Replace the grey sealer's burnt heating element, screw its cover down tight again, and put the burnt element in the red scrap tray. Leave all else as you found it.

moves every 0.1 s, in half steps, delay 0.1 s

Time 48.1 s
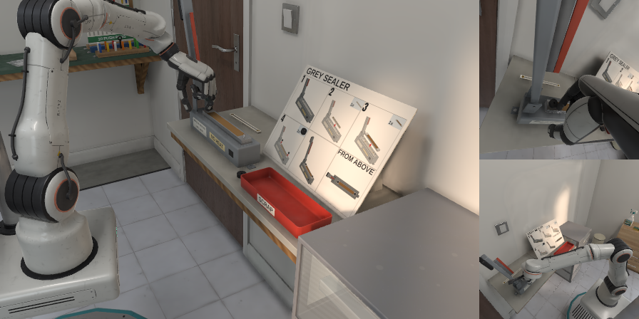C528 R467621575500600500600500506024t521533677i521596678m509561605r486557594l470555585e402536471

R515500534i501506501
R522500523i501501500
R525498505i501498499
R499498484i500497499
R469496475i500497500
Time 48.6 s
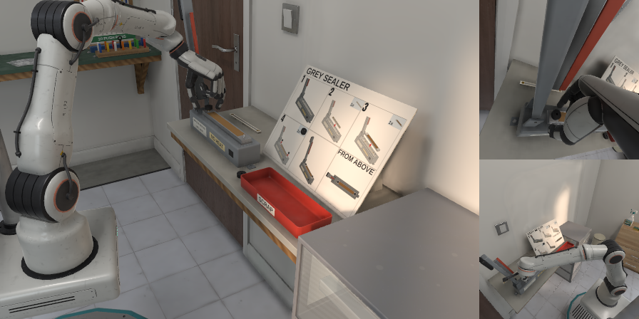C528 R473621579500600500600500506028t521533677i522603678m509562605r486557594l470555585e406539477

R473496492
R496498518i500496500
R497500532i500493499
R493500533i501492499
R532500523i501491498
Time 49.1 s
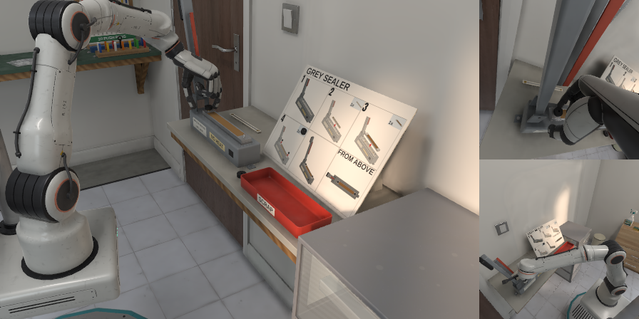C528 R469621581500600500600500505029t521533677i521605679m509562605r486557594l470555585e405539477

R574498510i501491498
R558498488i500498500
R515498470i499502501
R504496462t498504499
R506498464t495506499i500502500
